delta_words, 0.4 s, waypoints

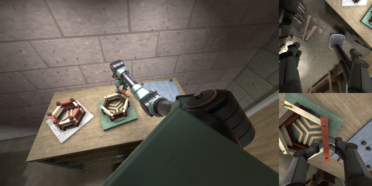R -133 640 547, 0 100 0, 63 -1 78, 9, tips 0 -13 145, 12 13 146, -12 14 146. L -480 241 -95, 0 100 0, 71 0 71, 126, tips 0 75 145, 12 -74 147, -12 -74 147. Base. Head -45 50. Camera 1682, 0 77 64, 100 0 0

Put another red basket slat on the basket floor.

R left 4 down 6 near 4 close 9t500524487i500479490m500480491 L right 0 B500500500 E501500
